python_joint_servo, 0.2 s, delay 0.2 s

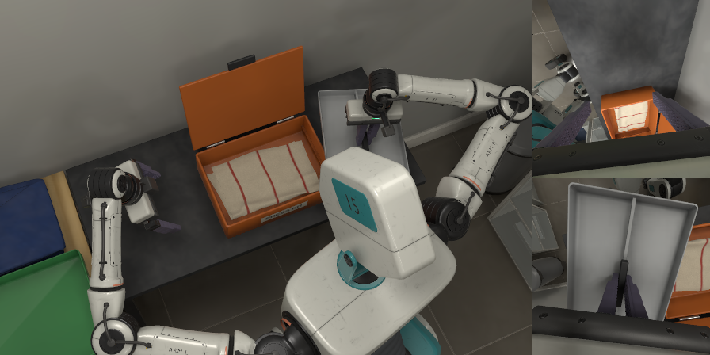R joints 123 73 -108 124 -75 97 -95, 350 -319 128, 0 0 -100, 57 82 0, 13. L joints 93 48 -68 85 110 -99 -63, 495 199 200, -2 -40 -92, 96 -27 10, 128. Torso joints 270. Base. Camera -89 434 1636, 31 -29 -91, -63 -78 4
right.servo_j([2.145, 1.281, -1.878, 2.161, -1.307, 1.687, -1.665])
right.gripper.move(0.013)
left.servo_j([1.628, 0.829, -1.192, 1.491, 1.913, -1.733, -1.098])
left.gripper.move(0.128)
torso.move(0.270)
base.move(0.000, 0.000, 0.000)

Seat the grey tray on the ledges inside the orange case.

right.servo_j([2.163, 1.207, -1.898, 2.186, -1.276, 1.638, -1.289])
right.gripper.move(0.000)
left.servo_j([1.627, 0.831, -1.192, 1.492, 1.913, -1.732, -1.099])
